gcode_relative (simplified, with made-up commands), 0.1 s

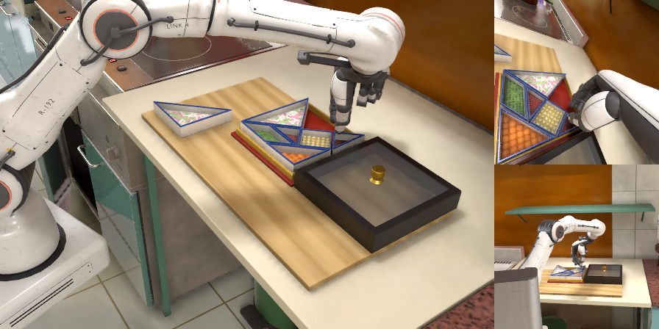R 650 -336 86, 2 6 -100, 86 51 5, 11, tips 21 50 177, 33 82 178, 9 83 178, -14 58 89, -31 56 82. Base. Camera -262 -807 709, 63 50 -59, 62 -78 1

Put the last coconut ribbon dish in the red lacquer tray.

G91 G1 X-5.8 Y17.5 Z0.6 A-0.1 B0.3 C-0.2 S11.4
M100 (ring) 0.0 -0.1 1.9
M100 (little) 0.2 -0.1 1.2
